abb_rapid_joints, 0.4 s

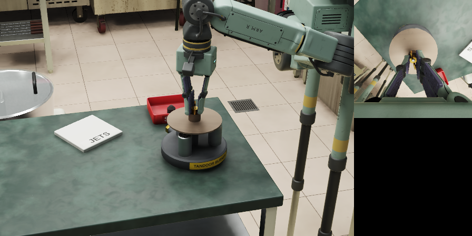R joints -93 110 69 91 69 109 -72, 579 337 136, 0 0 -100, 92 -40 0, 14. Torso joints 547. Base. Camera 785 1562 803, -11 -86 -49, -99 13 0
MoveAbsJ [-92.9,110.1,69.2,90.6,68.5,109.1,-71.6], vmax, fine, tool0;
g_MoveTo 13.9;
Set_torso [546.6];
Set_base [0.0,0.0,0.0];

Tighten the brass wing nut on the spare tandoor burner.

MoveAbsJ [-92.6,109.8,69.8,90.6,68.8,108.7,-21.6], vmax, fine, tool0;
g_MoveTo 0.0;
